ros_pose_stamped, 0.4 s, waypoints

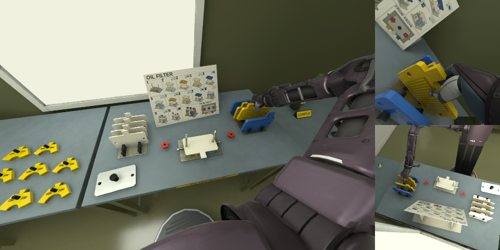R 473 -546 135, 5 -26 -97, 99 -13 9, 7, tips 15 29 104, 17 50 105, 7 49 105, -10 48 102, -23 45 91. Base. Head -20 50. Camera 124 -31 601, 60 -22 -77, -34 -94 0
pose: {position: {x: 0.4735, y: -0.5457, z: 0.1347}, orientation: {x: 0.750, y: 0.648, z: -0.065, w: 0.114}}
gripper: {position: 0.0074}
thumb: {thumb_x: 0.0147, thumb_y: 0.0294, thumb_z: 0.1040}
index: {index_x: 0.0173, index_y: 0.0496, index_z: 0.1051}
middle: {middle_x: 0.0067, middle_y: 0.0491, middle_z: 0.1053}
ring: {ring_x: -0.0098, ring_y: 0.0483, ring_z: 0.1020}
little: {little_x: -0.0226, little_y: 0.0453, little_z: 0.0913}
base: {forward: 0.0000, left: 0.0000, turn_left: 0.000}
head: {pan: -0.351, tilt: 0.873}

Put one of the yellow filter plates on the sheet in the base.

pose: {position: {x: 0.4779, y: -0.4674, z: 0.1758}, orientation: {x: 0.740, y: 0.634, z: 0.007, w: 0.224}}
gripper: {position: 0.0000}
thumb: {thumb_x: 0.0180, thumb_y: 0.0676, thumb_z: 0.0800}
index: {index_x: 0.0164, index_y: 0.0266, index_z: 0.0932}
middle: {middle_x: 0.0045, middle_y: 0.0354, middle_z: 0.0984}
ring: {ring_x: -0.0097, ring_y: 0.0429, ring_z: 0.1005}
little: {little_x: -0.0227, little_y: 0.0456, little_z: 0.0913}
base: {forward: 0.0000, left: -0.0001, turn_left: 0.000}
